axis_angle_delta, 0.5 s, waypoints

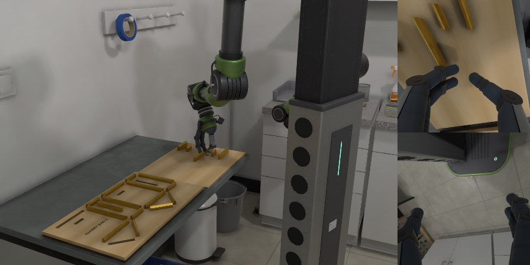R 71 -221 804, -28 0 -96, 96 0 -28, 126, tips 0 -75 146, 12 74 147, -12 74 147. L 363 68 866, 12 0 -99, -98 13 -12, 16, tips 0 17 145, 12 -16 146, -12 -16 146. Base. Camera -803 1182 1484, 70 -64 -32, -68 -73 -1

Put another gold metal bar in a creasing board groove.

right position: 0.0 0.0 0.0; rotation: -0.98 -0.14 -0.11 0.1; index: 0.0 0.0 0.0; middle: 0.0 0.0 0.0
left position: 0.5 -11.3 -0.6; rotation: -0.03 0.03 1.00 28.0; thumb: 0.0 0.0 0.0; index: 0.0 0.0 0.0; middle: 0.0 0.0 0.0
base: 0.0 0.0 0.0
